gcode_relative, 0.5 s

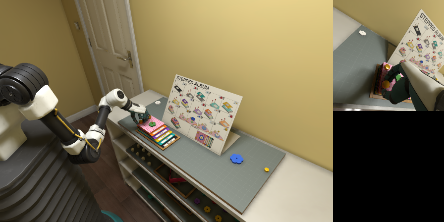R 425 -369 887, -1 1 -100, 54 -84 -1, 27, tips 15 26 124, 24 67 125, 6 68 126, -10 40 60, -22 39 55. Base. Camera -468 -675 1558, 82 14 -56, 11 -99 -8

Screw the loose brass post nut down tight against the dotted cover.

G91 G1 X-0.1 Y-0.5 Z0.1 A-0.2 B0.1 C54.4 S26.3
M100 (ring) 0.1 0.4 2.8
M100 (little) 0.1 0.0 2.4
